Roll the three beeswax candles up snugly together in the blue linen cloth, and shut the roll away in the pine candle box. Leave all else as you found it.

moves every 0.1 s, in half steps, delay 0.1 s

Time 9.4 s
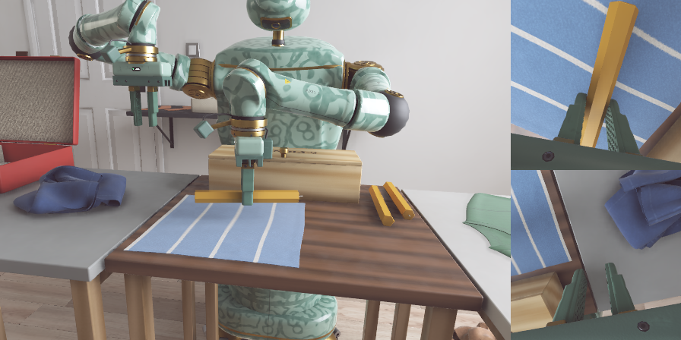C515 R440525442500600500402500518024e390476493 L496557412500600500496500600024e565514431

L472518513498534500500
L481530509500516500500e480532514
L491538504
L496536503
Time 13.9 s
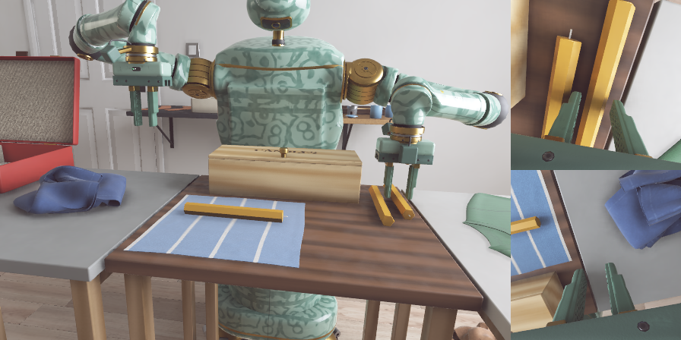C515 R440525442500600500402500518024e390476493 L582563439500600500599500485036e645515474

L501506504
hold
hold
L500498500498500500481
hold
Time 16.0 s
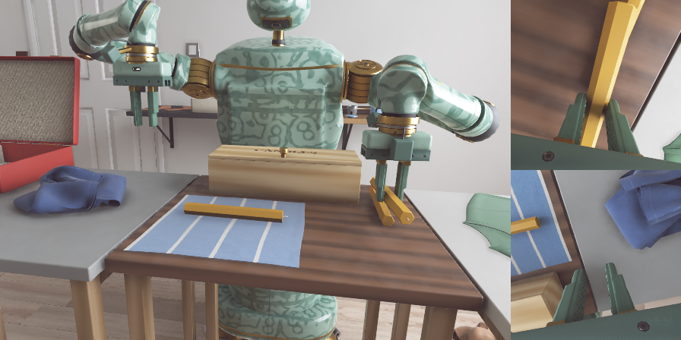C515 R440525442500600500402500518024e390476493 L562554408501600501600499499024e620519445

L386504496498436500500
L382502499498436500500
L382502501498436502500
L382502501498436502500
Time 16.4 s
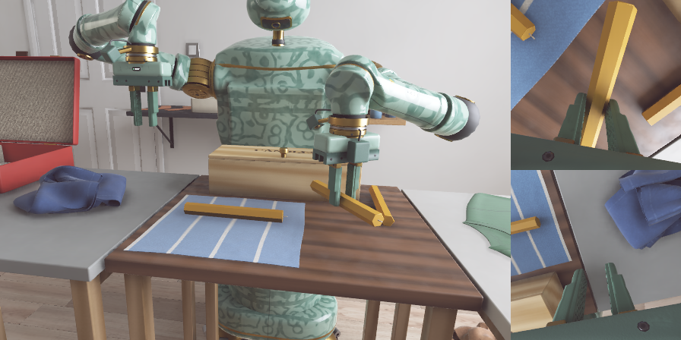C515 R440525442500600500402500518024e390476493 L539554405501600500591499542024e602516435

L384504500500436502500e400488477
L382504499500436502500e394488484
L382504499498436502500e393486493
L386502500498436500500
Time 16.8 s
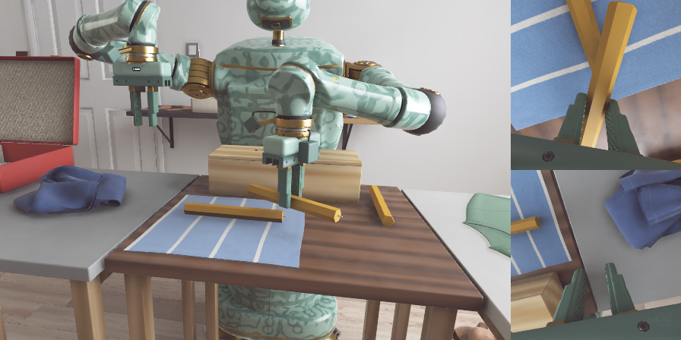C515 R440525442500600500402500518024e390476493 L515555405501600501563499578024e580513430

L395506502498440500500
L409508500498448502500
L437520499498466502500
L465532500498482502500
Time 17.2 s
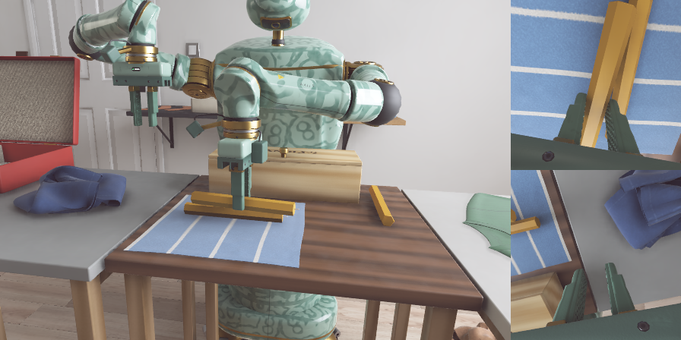C515 R440525442500600500402500518024e390476493 L493556404501600500525500597024e559509431

L486542500
L496538501
L500522502
L500508502
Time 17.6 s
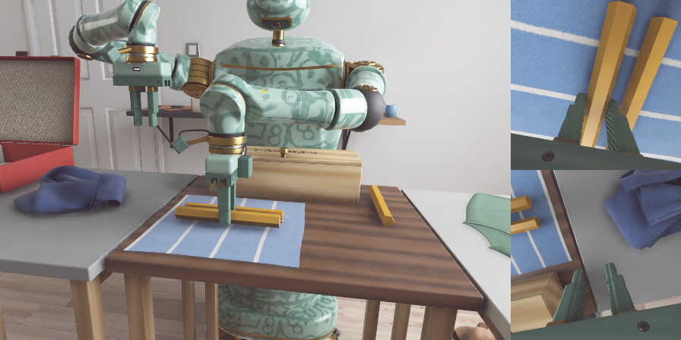C515 R440525442500600500402500518024e390476493 L488564404501600499517500598024e554513433

hold
hold
L500500502500500500510
L500498502500500500508
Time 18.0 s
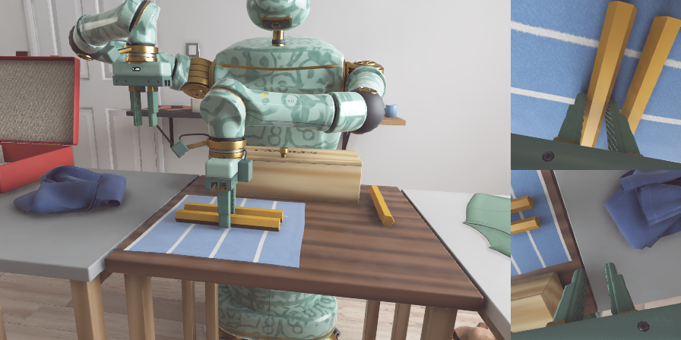C515 R440525442500600500402500518024e390476493 L488565404501600499518501598024e554513433

L500496500
L500490500
L500472502
L504454501500498500500
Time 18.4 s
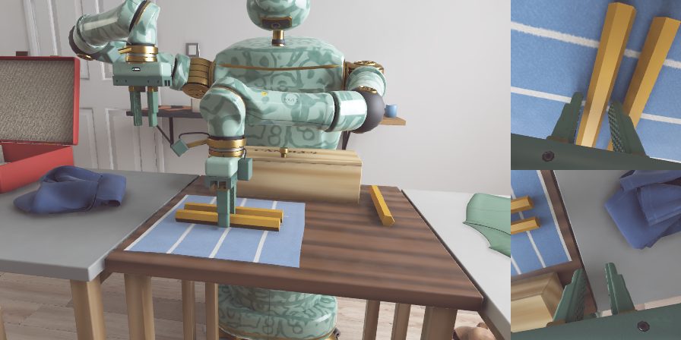C515 R440525442500600500402500518024e390476493 L488564404501600499517501598032e554513433

L520446500500490500500
L541448501500480500500
L569456502500466500500
L594462504502452500500
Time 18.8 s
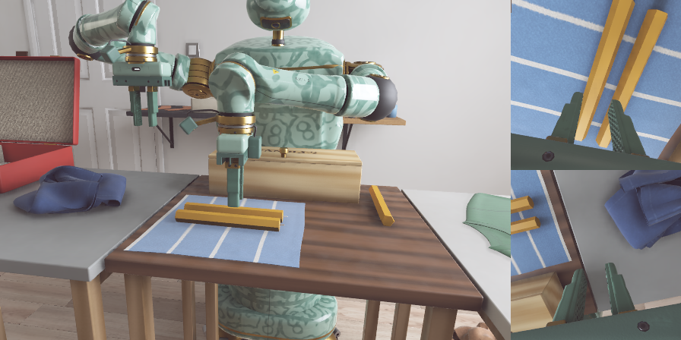C515 R440525442500600500402500518024e390476493 L494553404500600499507501600032e559507431

L608464503502444500500
L610464503502442500500
L611466509502442500500
L611470517502442498500
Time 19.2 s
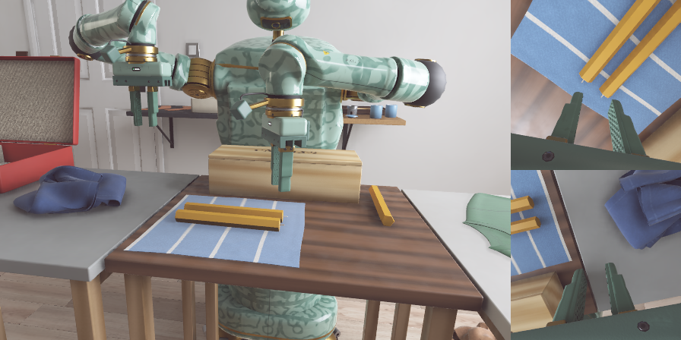C515 R440525442500600500402500518024e390476493 L516546404500600499468501595032e580499429

L609476529502442498500
L605480542502442500500e606476534
L603486553502442500500
L602488559502442500500
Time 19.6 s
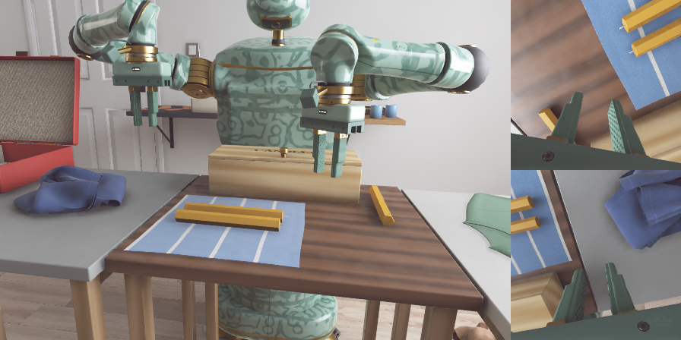C515 R440525442500600500402500518024e390476494 L538541411500600499433501574032e603492434

L600488560502442498500
L598488560502444498500
L589490555502448500500
L578492549502454500500
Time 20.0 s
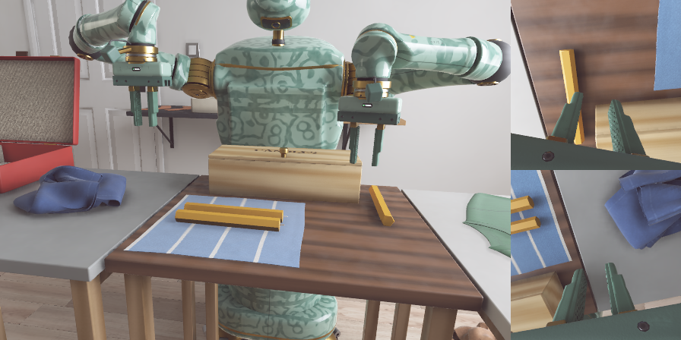C515 R440525442500600500402500518024e390476494 L558539423500600499409501541032e623488446

L559494536502466498500
L539494524500478498500
L518498511
L507498505502496500500
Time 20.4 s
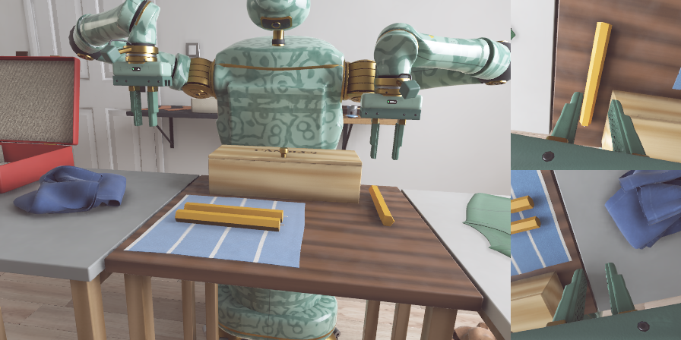C515 R440525442500600500402500518024e390476494 L569538430500600499402500521032e635488457

hold
hold
L499528492500498500514
L497556484
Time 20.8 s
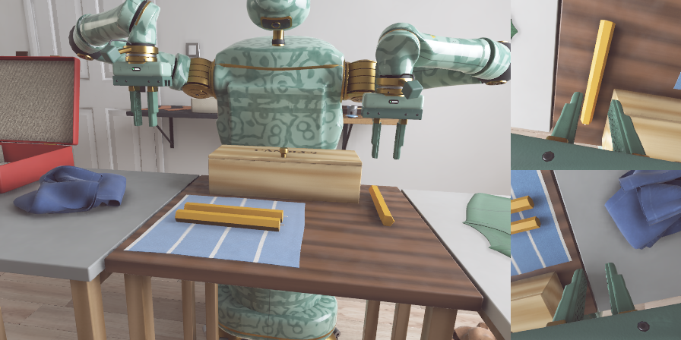C515 R440525442500600500402500518024e390476493 L569538430500600500402500520032e635488458

L495574481500496500500
L495576483
L496572489498498500500
L499564494
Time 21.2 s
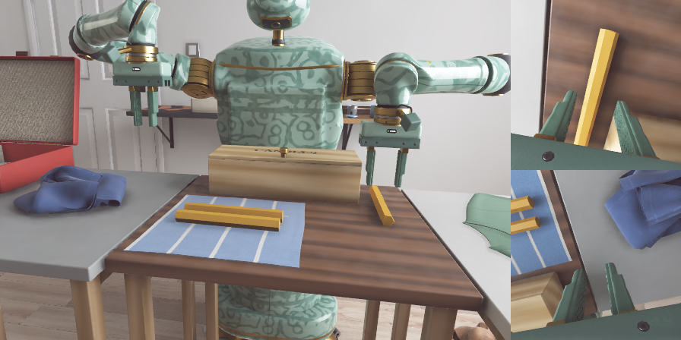C515 R440525442500600500402500518024e390476493 L568554426501600500402501517046e634494455

L500554498
L500546500
L500526502
L500508502
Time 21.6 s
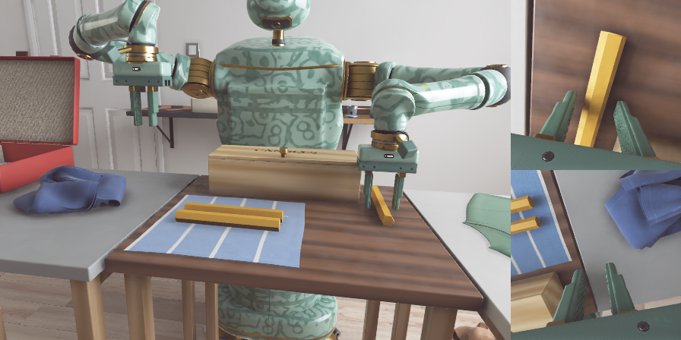C515 R440525442500600500402500518024e390476493 L568565426501600500402501517046e633500454

L500500500
hold
L500498500500500500471
hold
L500496502
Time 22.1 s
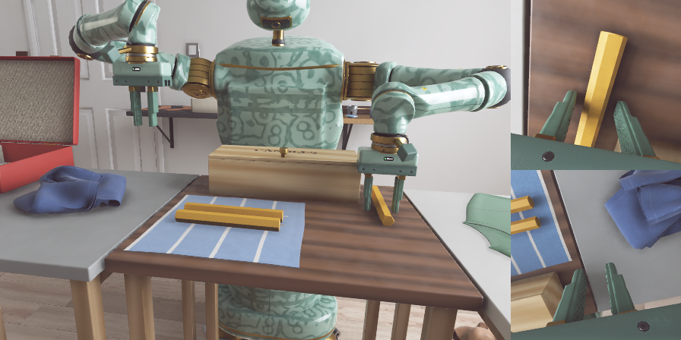C515 R440525442500600500402500518024e390476493 L568565425501600500402501517046e633501454

L500496502
L500494500
L500496500500500500492
L500492500
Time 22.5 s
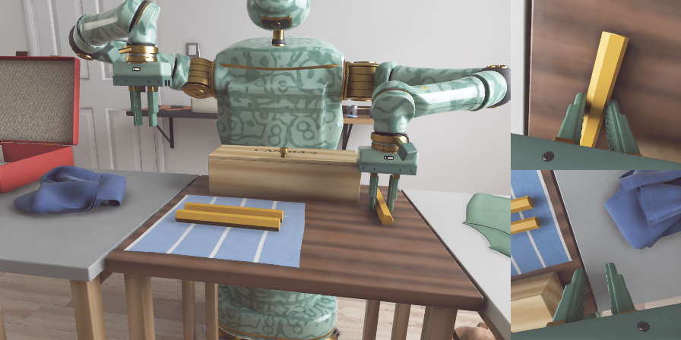C515 R440525442500600500402500518024e390476493 L568565426501600499402501517024e633500454

L500472502
L500450502
L500434502
L500424502
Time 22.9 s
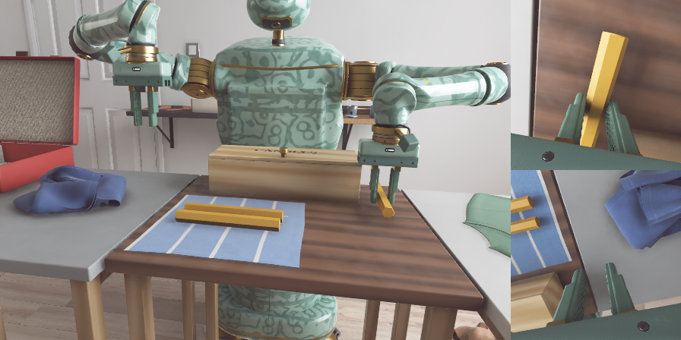C515 R440525442500600500402500518024e390476493 L568559425500600499401501517024e634498455

L498410500
L490400500500504500500
L459416497500520500500
L424444493502538500500
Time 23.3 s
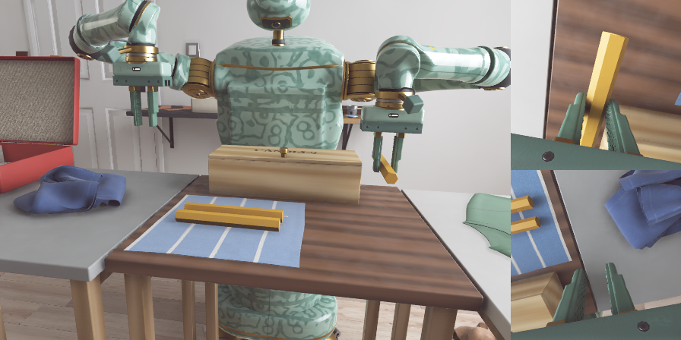C515 R440525442500600500402500518024e390476493 L567541425500600499402500518024e633490455

L398472488502552498500
L386486486500558500500
L384492488498558502500
L384496488498560502500
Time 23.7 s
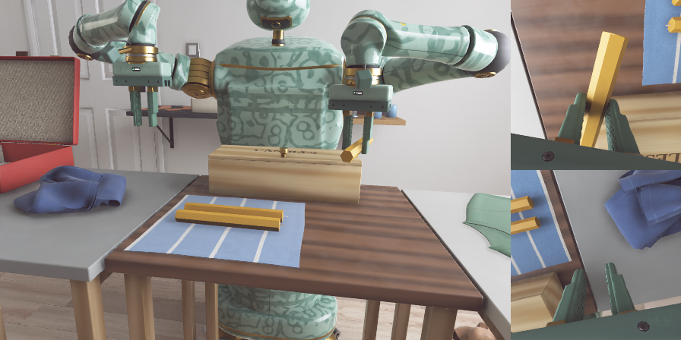C515 R440525442500600500402500518024e390476493 L548533423501600500413501550024e617484442

L384506488500560502500
L384518486500560502500
L388534487498560502500e391548467
L394546488498560502500e396562476
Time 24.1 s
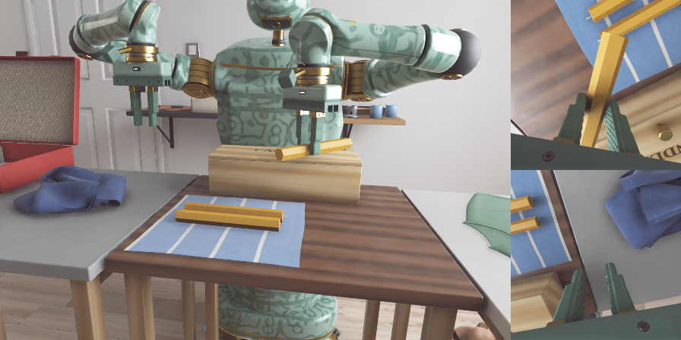C515 R440525442500600500402500518024e390476493 L524534420501600500442500582024e594486432

L396552488498560502500
L396552486498560502500
L396552488498558502500
L403552489498554502500
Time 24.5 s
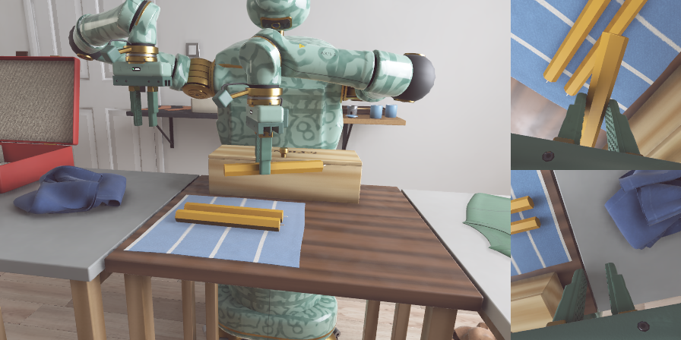C515 R440525442500600500402500518024e390476493 L502544417501600500483500598024e572498429

L423548491498544502500
L450542493498532502500
L475540494
L491538497498504500500
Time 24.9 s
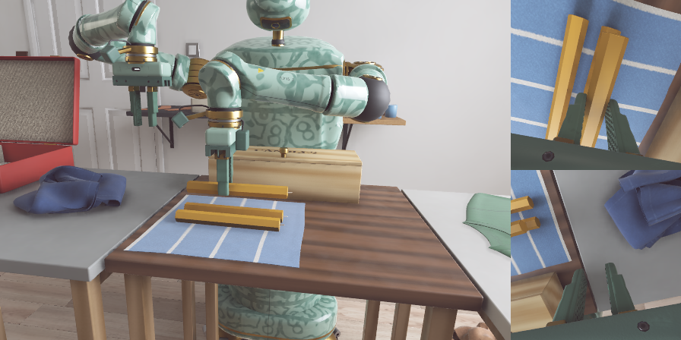C515 R440525442500600500402500518024e390476493 L485554415501600500515500599024e555508432

L500526498
L500510500
hold
hold
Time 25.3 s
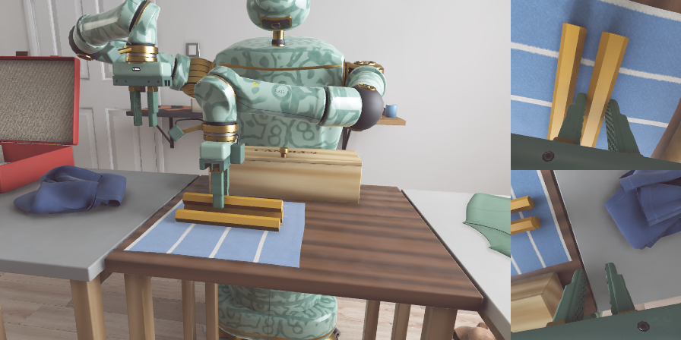C515 R440525442500600500402500518024e390476493 L484560415501600500517500599024e553512433

hold
hold
L500498502500500500540
L500498502500500500540
L500496500500500500540
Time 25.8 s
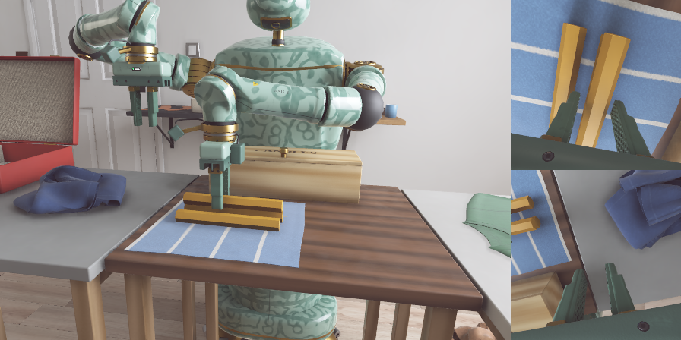C515 R440525442500600500402500518024e390476493 L484560415501600500517500599054e553512433

L502496498500500500518
L512496488
L524500475
L525506471
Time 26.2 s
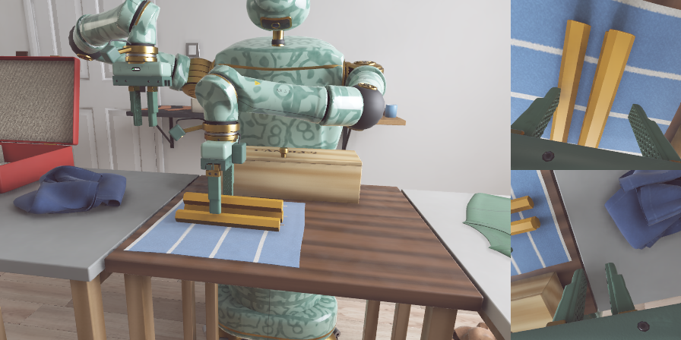C515 R440525442500600500402500518024e390476493 L486559413501600500517500599082e554511433

L520514476
L510522488
L506526497
L502518500
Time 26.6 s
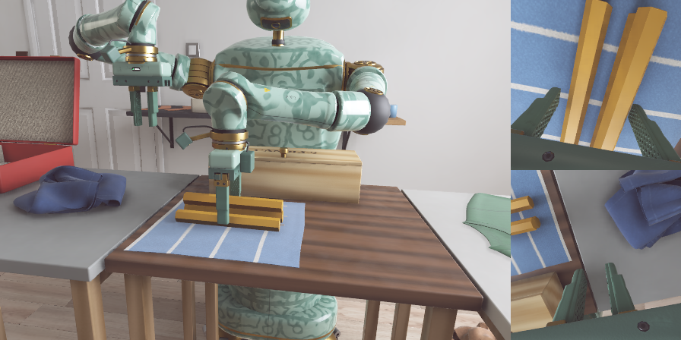C515 R440525442500600500402500518024e390476493 L489563409501600500517500599082e557513432

hold
hold
hold
L500500502498500500460
L500502502500500500460
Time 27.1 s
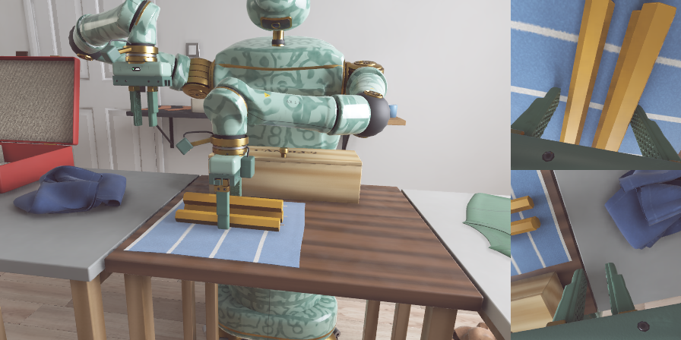C515 R440525442500600500402500518024e390476493 L489565409501600500517500599082e557515432

L500502500500500500469
L500502500
hold
L500498502
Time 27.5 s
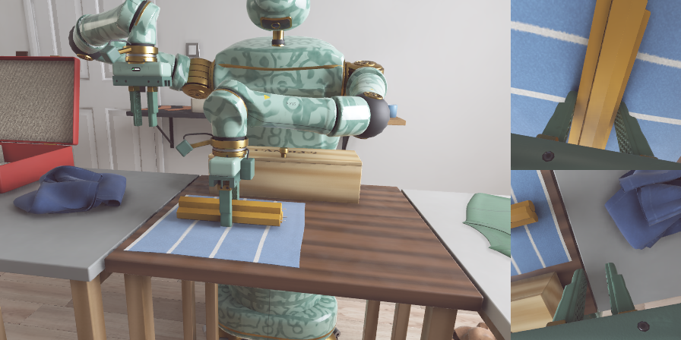C515 R440525442500600500402500518024e390476493 L489566409501600500517500599043e557516433

hold
L500498502500500500506
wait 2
R507506503502500500500 L500496500500500500513
R513514504506500499500
R519520505510500498500 L500494502
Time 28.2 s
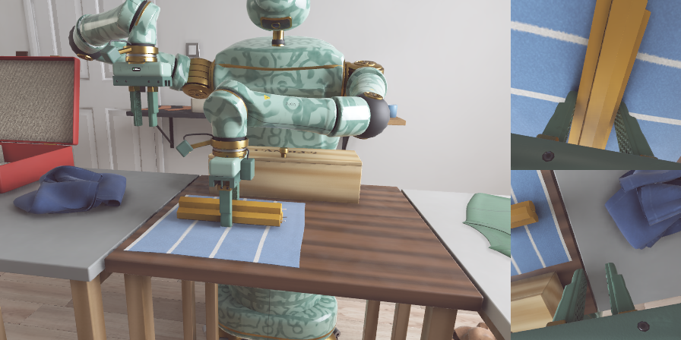C515 R440525442500600500402500518024e390476493 L489566409501600500517500599045e557516433

R521522504512500498500 L502492502
R525528506514500498500 L502472500e502492498
R529532505514500498500 L500452500
R532536507516500497500 L503440504
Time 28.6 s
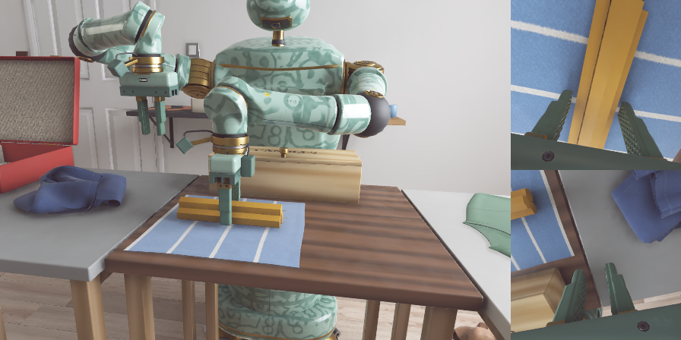C515 R445530442501600509402500518024e392478488 L489563409501600500517500599056e557515432

R534538506518500497500 L510440508500496498500
R536538506518500497500 L523460514505478493500
R536538506517500495500 L532484523510458488500
R534538506517500495500 L542498529512446486500
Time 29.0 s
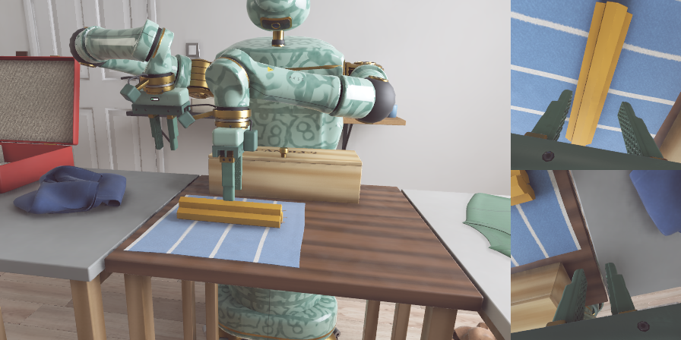C515 R452538444503598521402499518024e396482481 L491552410502600500511499599056e558507431

R534538506520500497500 L549502534513440483500
R534538506518500497500 L551502538513436481500
R534536506516500497500 L552504540513434481500
R528532507514500498500 L550504540513436481500
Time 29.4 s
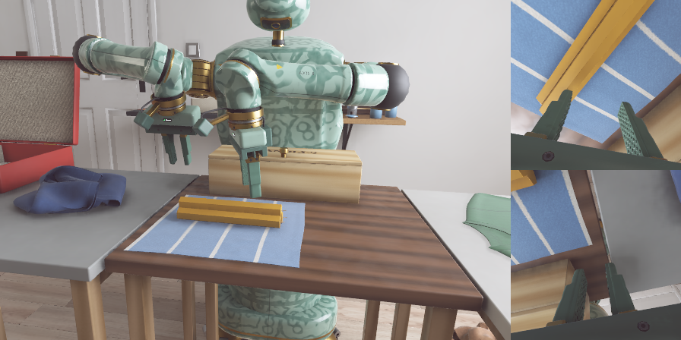C515 R459547445506594535402500518024e402487473 L501552417511599512469492595056e564500429

R523528506514500498500 L550504540515436481500
R517524507509500496500 L550502540515436481500
R514522508506500497500 L550502540515434481500
R511520506502500500500 L547502538513436481500e549490501
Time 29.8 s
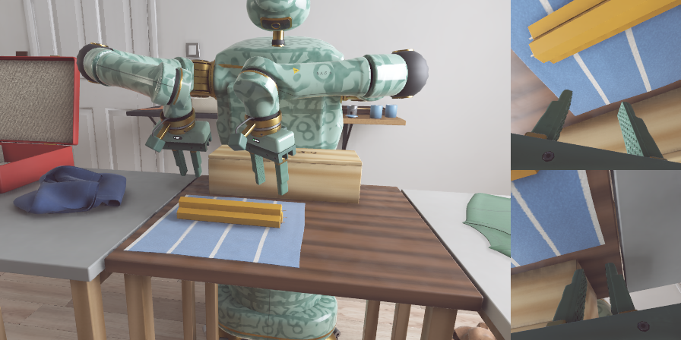C515 R464553446508590544402500518024e406491469 L511553425514595527428491569056e572494429

R509520506 L545504537513436481500
R507518507 L538506534513444483500
R505518507 L528510530510454488500
R503518508 L519520525507472493500
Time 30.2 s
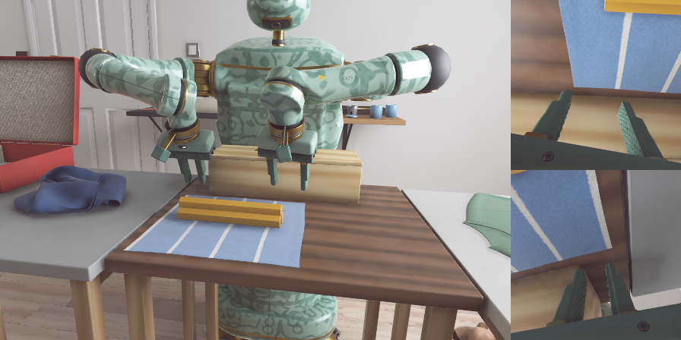C515 R466558447508589545402500518024e407494468 L520554432510591541405497530056e583492429

R504520509 L514532522
R503518508 L509538519
R503512506 L505536517500500500500
R503506504 L502520512
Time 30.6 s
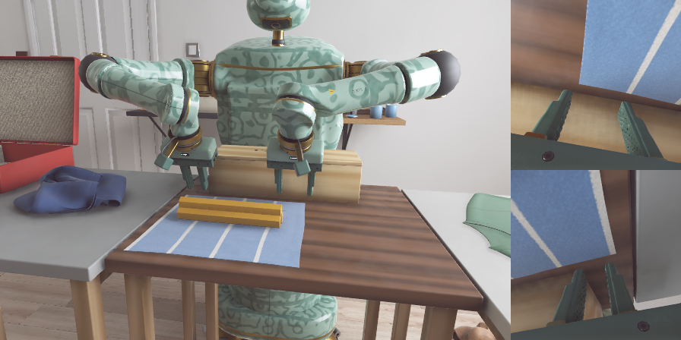C515 R467562449508589544402500518024e406497468 L523560437508589545402500518056e587496429

L501506506
hold
L500500500
L500500500500500500468
R500502498 L496500499
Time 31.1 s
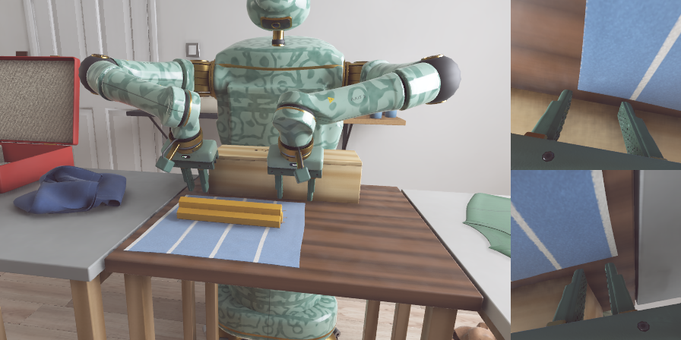C515 R467563449508589544402500518024e407497467 L523563438508589545402500518056e587497429

R499504496 L493500497
R500506498 L495500497
R500506500 L498502500
R501506504 L500504502
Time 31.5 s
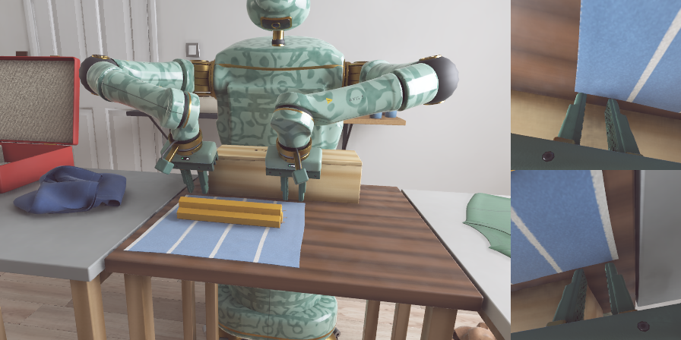C515 R467564448508589545402500518024e407498467 L523563438508589545402500518024e586498429

R501506504 L501506504
R501506504 L501506504
R501506504 L501506504
R507506503 L495506505
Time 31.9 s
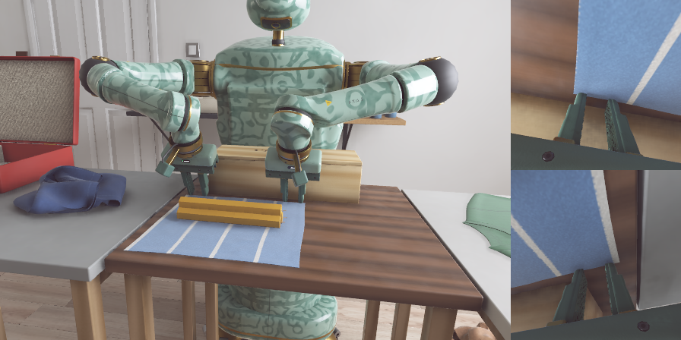C515 R467565449508589544402500518024e407499467 L522565438508589545402500518024e586498429

R511506502 L491506506
R514506500 L487506504
R514506500 L487504504
R510506500 L491504504
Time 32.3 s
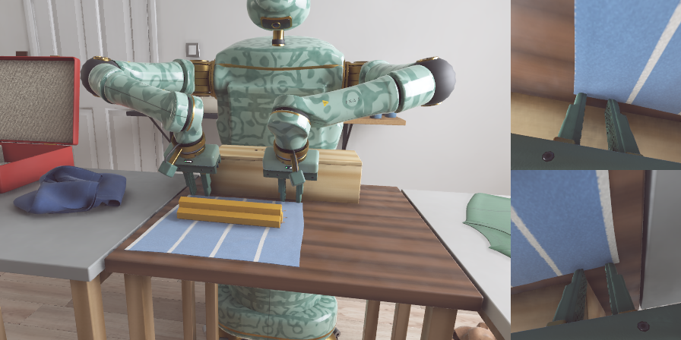C515 R469565449508589544402500518024e408499466 L521565439508589545402500518024e585498429

hold
hold
hold
hold
R502506502500500500490 L500504500500500500490
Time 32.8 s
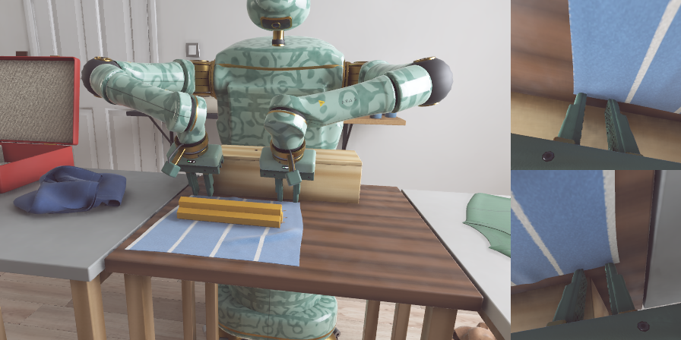C515 R470565448508589544402500518024e409499466 L520565439508589545402500517024e584498429

R502506502500500500490 L498504500500500500490
R502506502500500500493 L498504502500500500491
R504506501500500500493 L498504502500500500493
L498504502500500500495
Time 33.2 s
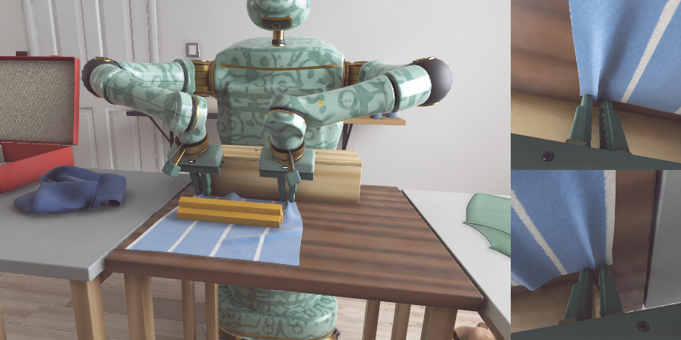C515 R470565448508589544402500518005e409499466 L519565439508589545401500517004e583498429

R504506499500500500495 L498504500
hold
hold
R500506502
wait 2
R497488484 L497488482
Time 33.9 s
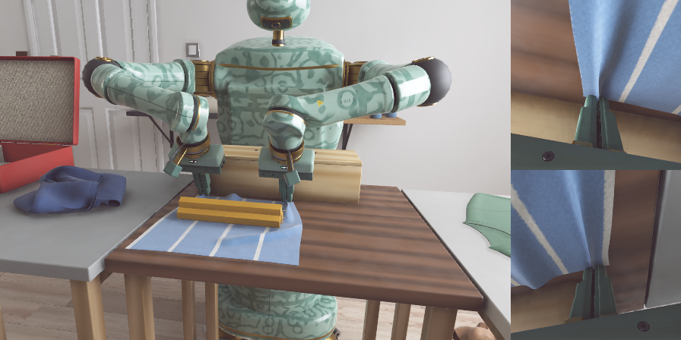C515 R471565448507589544402500518001e409499465 L519565439508589545401500517002e583498429

R494468465 L491470463498502500500
R491452451500500498500 L489454451
R491448449496500499500 L491450449496500501500
R493448446492500501500 L490450445490500502500
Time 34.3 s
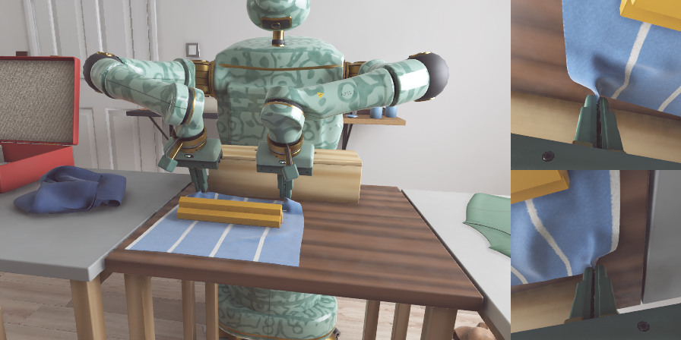C515 R469560442508589544402500518001e411495464 L518559432508589544402500518002e580495429

R492452443488500502500 L490452441486500502500
R489460437484500503500 L489458437484500503500
R488470433484500503500 L488470433484500503500
R487486427482500503500 L485488427482500503500
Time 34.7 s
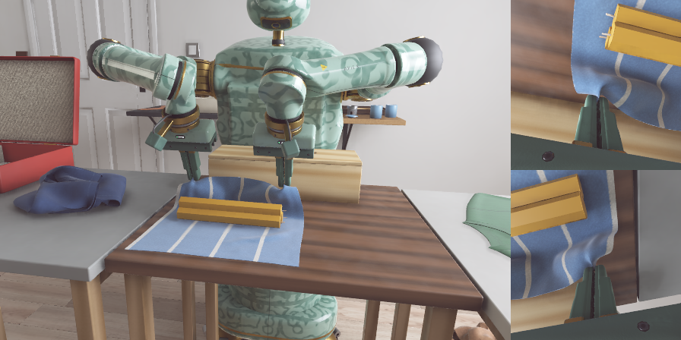C515 R467550430507592537402500518001e415488462 L516549420506593537402500518002e577489429

R487504425480500503500 L487504425480500503500
R488520431476500504500 L488520431476500504500
R490530443476500504500 L488530441475500506500
R493532459482500503500 L491532459
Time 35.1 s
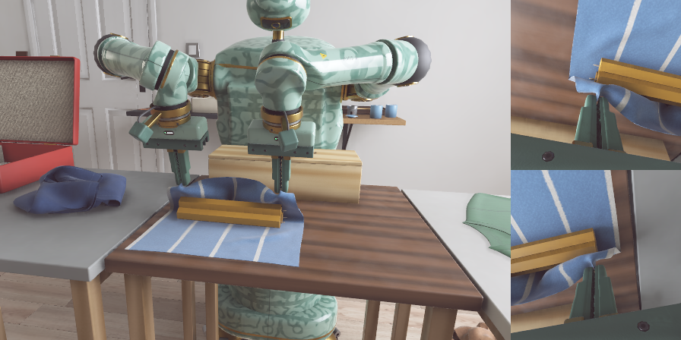C515 R465550414505597525402501518001e420487459 L513549404504597524402500518002e572490429

R495530474 L495530474492500501500
R498518486 L498520486
hold
hold
